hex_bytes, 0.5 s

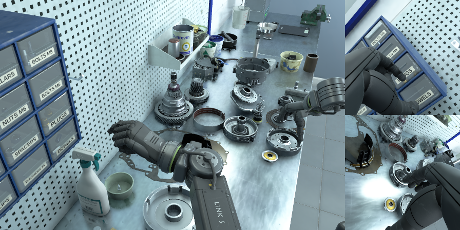R 355 609 772, 0 100 0, -37 0 93, 81, tips 13 -10 103, 18 89 104, 3 90 105, -11 90 102, -24 88 86. L -121 452 535, -81 47 35, 43 88 -18, 22, tips 12 -15 104, 13 -63 105, 5 -36 62, -8 -34 55, -18 -33 50. Camera 909, 0 59 81, 100 0 0

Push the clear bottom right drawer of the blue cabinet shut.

done
